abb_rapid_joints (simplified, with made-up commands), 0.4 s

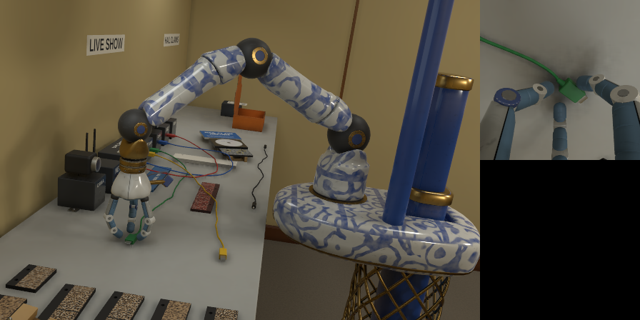R joints -18 54 17 76 -17 53 -60, 559 268 21, 0 0 -100, -16 99 0, 32, tips 0 -17 147, 28 16 147, -20 11 147. Torso joints 526. Base. Camera 248 1265 508, 7 -96 -27, -99 -11 12
MoveAbsJ [-18.0,53.6,17.0,75.7,-16.9,53.3,-60.4], v10, fine, tool0;
g_MoveTo 32.1;
Set_thumb [0.0,-17.2,146.7];
Set_index [27.9,15.7,146.9];
Set_middle [-19.9,11.3,146.6];
Set_torso [526.1];
Set_base [0.0,0.0,0.0];

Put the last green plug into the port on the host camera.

MoveAbsJ [-18.3,54.1,16.7,75.7,-17.2,52.8,-60.1], v20, fine, tool0;
g_MoveTo 32.9;
Set_thumb [0.0,-17.2,146.9];
Set_index [28.0,17.8,146.6];
Set_middle [-20.1,11.4,147.2];
Set_base [0.2,-0.1,0.0];
